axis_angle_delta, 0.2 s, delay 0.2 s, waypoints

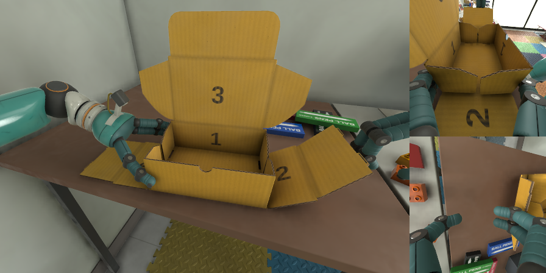R 461 -216 846, 2 31 -95, -5 95 31, 52, tips 0 -35 133, 12 34 133, -12 34 134. L 455 164 816, 1 -91 -42, -100 -2 0, 126, tips 0 78 143, 12 -76 144, -12 -75 145. Base. Head 13 34. Camera 194 20 1049, 81 19 -56, 23 -97 0

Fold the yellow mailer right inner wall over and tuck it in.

right position: 0.0 0.4 -1.0; rotation: -0.73 -0.34 -0.59 0.2; gripper: 5.2; thumb: 0.0 0.0 0.0; index: 0.0 0.0 0.0; middle: 0.0 0.0 0.0
left position: 0.0 -0.1 -0.1; rotation: -0.66 -0.06 -0.75 0.3; gripper: 12.3; thumb: 0.0 -0.9 0.4; index: 0.0 0.3 0.1; middle: 0.0 1.0 0.4
base: 0.0 0.0 0.0
head: -0.6 -0.1
